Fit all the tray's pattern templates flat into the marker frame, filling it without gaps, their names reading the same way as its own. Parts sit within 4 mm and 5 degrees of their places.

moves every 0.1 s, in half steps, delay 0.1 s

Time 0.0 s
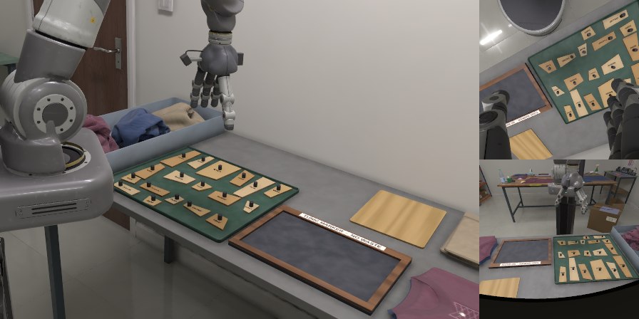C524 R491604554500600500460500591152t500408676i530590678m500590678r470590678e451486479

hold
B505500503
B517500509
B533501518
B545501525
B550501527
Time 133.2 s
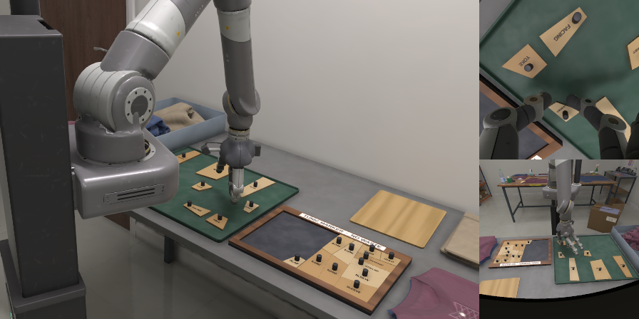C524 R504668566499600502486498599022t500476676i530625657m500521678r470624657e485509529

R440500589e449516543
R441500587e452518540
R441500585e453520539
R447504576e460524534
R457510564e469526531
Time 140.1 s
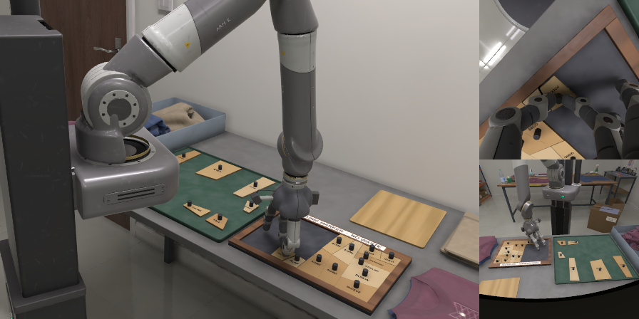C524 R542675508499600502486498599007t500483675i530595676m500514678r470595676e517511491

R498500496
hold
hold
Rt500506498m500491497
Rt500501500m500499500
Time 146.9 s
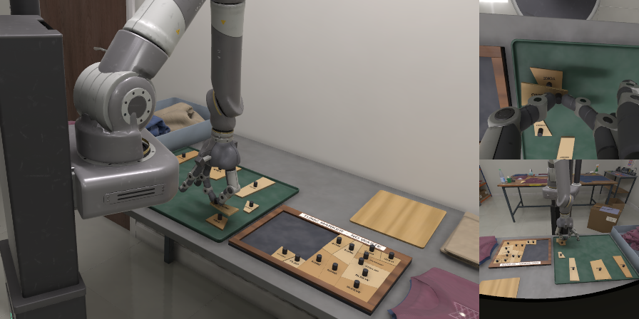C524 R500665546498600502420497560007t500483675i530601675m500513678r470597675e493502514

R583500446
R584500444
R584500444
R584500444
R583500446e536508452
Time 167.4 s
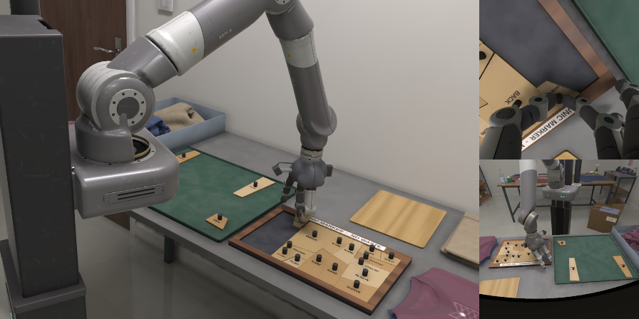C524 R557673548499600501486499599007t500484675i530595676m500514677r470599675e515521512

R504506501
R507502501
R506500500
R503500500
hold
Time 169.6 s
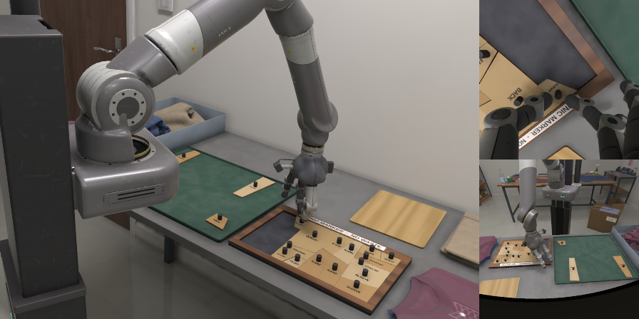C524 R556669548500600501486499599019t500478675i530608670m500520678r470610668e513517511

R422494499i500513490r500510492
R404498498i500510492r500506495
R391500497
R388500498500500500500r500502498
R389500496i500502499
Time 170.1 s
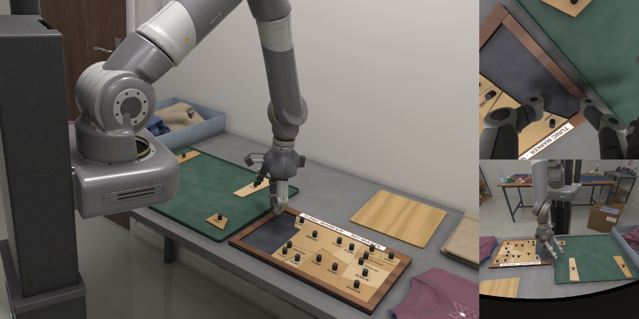C524 R534668547500600502486498599021t500477675i530623658m500521678r470624658e504510514

R389500496
R397504497501500501500r500503497
R412510498
R433512499
R456514500
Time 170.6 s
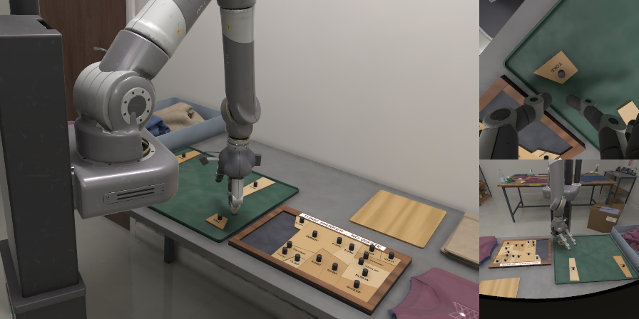C524 R506669546500600502486498599021t500477675i530625657m500521678r470622660e490505521

R476510500
hold
hold
hold
R500500500
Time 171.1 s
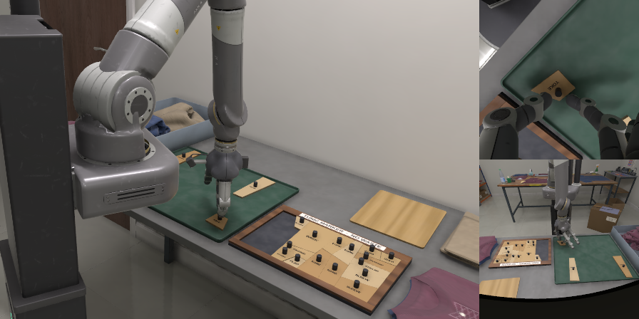C524 R499671546500600502486498599021t500477675i530625657m500521678r470622659e488506523

R500508500
R499520499
R500526500
R500522500
R500512500
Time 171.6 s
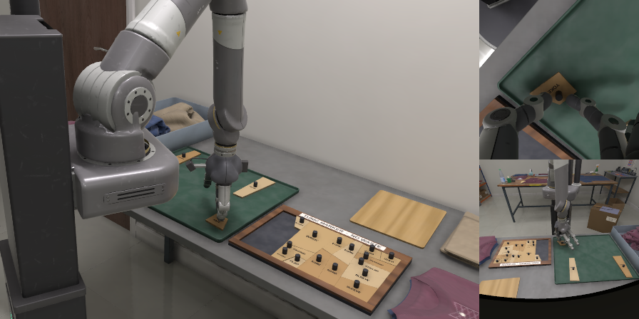C524 R499674546499600502486498599021t500477675i530625657m500521678r470622659e489509526

R500504500
hold
Rt500499501
hold
Rt500504500m500495500r500503497
Rt500504500
Rt500505500
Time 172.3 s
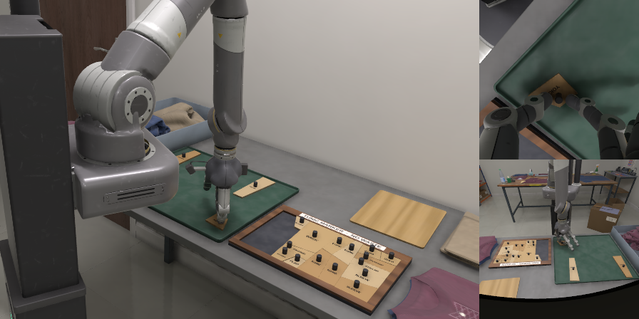C524 R499676546500600502486498599018t500478676i530625657m500519678r470622659e490510527

Rt500504500m500495500r500503497
Rt500504500m500495500
Rt500504500m500495500
Rt500502499i500499501m500496498r500503497
Rt500506497i500496504m500489495r500500499
Rt500511495i500493506m500483491r500496503
Ri500491507m500482492r500494505
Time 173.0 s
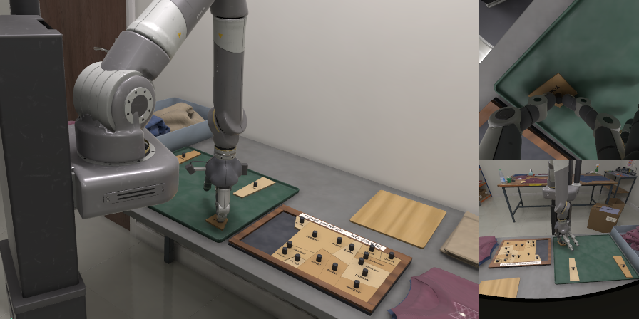C524 R499676546500600502486498599008t500483675i530623659m500514678r470618663e490510527

R500496500t500511495i500490508r500494504
R500488500t500511496i500494505r500496503
R503476500i500497502r500497502
R506466500i500498501r500495503
R516466501i500498501r500497502
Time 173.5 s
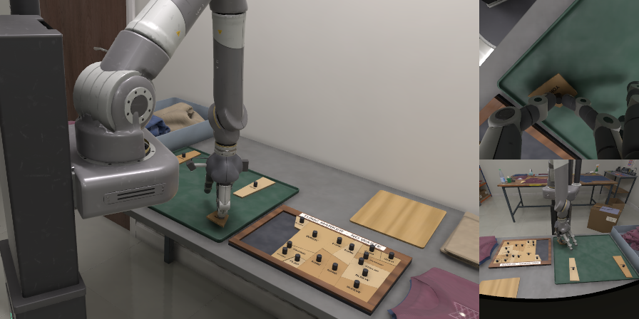C524 R500671546500600502486498599007t500483675i530609670m500514677r470609670e488506524

R531470504i500496502r500497502
R557476509i500495503r500496502e510492480
R581486512i500495503r500498501e526504483
R593492515i500495503r500498501e542514484
R598498514r500497502e546520485
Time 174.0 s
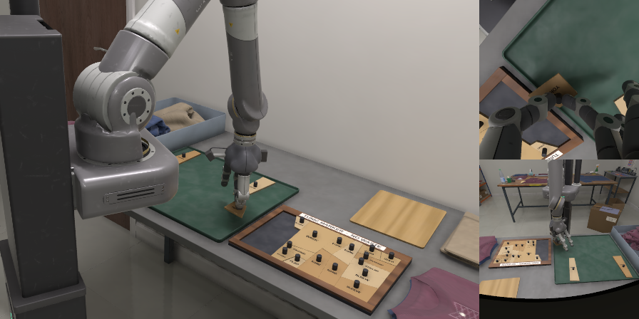C524 R514666548499600502486498599007t500483675i530603673m500514677r470604672e491504519

R598500514e545526490
R597500516e544528491
R590500515r500500499e539528493
R577504511e534528496
R560512509500500497500r500500499e530528500
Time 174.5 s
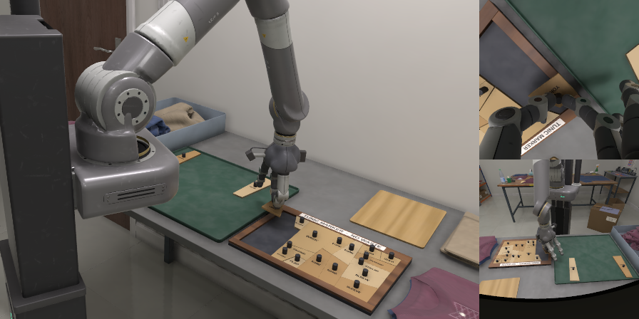C524 R542666553499600502486498599007t500483675i530601674m500514677r470601674e505513515

R540520507r500496502e523528505
R521524503r500494503
R510524501
R503518500
R500510500
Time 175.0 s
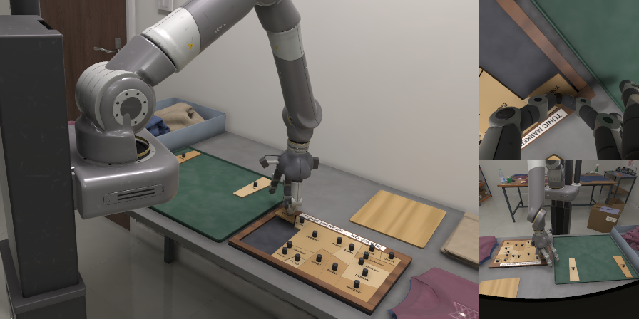C524 R548671554500600502486498599007t500483675i530601674m500514677r470596676e510518517

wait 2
R500498500
hold
R500500500
R500508500499498501500
R500514500499496501500
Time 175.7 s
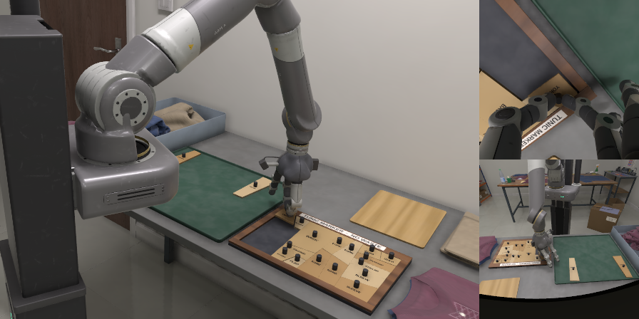C524 R548672554500600502486498599007t500483675i530601674m500514677r470596676e510520517

R501512501
R503508503
R503504506
R503502506
hold
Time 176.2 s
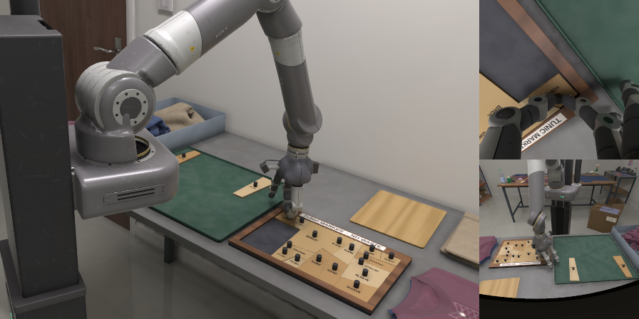C524 R549675555499600501484499599007t500483675i530601674m500514677r470596676e511522518

R501500501
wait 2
Rt500506498m500491497
Rt500501500m500499500
Rt500498500m500501500
Rt500497500m500503500
Rt500496500m500504500
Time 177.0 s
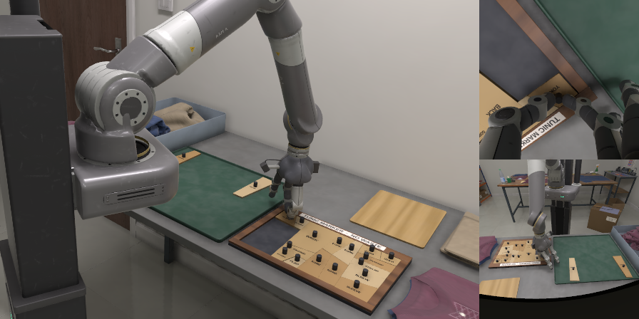C524 R549674555500600501484499599010t500482676i530601674m500515678r470596676e511522518

Rt500496500
hold
Rt500497500
hold
Rt500498500
R500494500
R500484500
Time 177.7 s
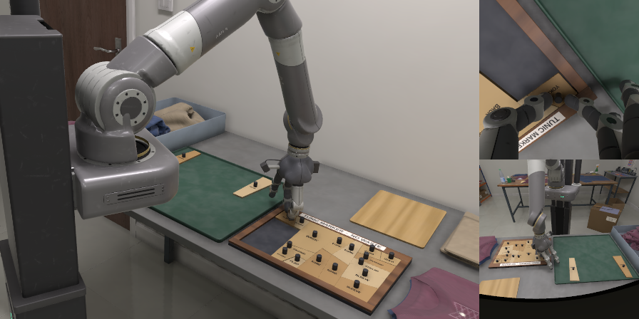C524 R549675555499600501484499599019t500477675i530601674m500519678r470596676e511521518

R497474503500502500500t500501500i500509495m500502500r500511494
R492470509500504500500t500500501i500514491r500517490
R478474524500508500500i500516488m500502500r500519488
R463484540500514500500i500510492r500516489
R447494557500518500500r500512491
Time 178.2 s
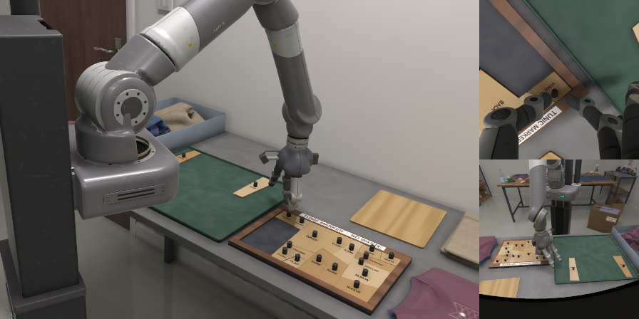C524 R546668559500600502489498599021t500476676i530612667m500521678r470613666e506517520

R435498571500520500500r500509493
R428500578500520500500
R427500582500518500500i500506495
R428500581500518500500
R430500579500518500500
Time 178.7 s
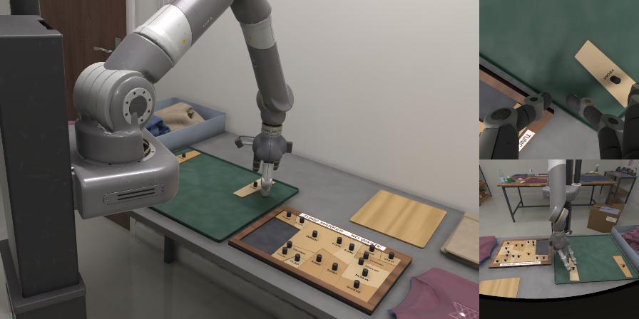C524 R529668577500600502506498600021t500476676i530615665m500521678r470624657e495518531

R425500578500518500500i500505496
R427500579501518499500i500505496
R428500581501520499500i500505496e437518542
R428500581500520500500i500505496e437524542
R427500579501518501500i500504496e441526538
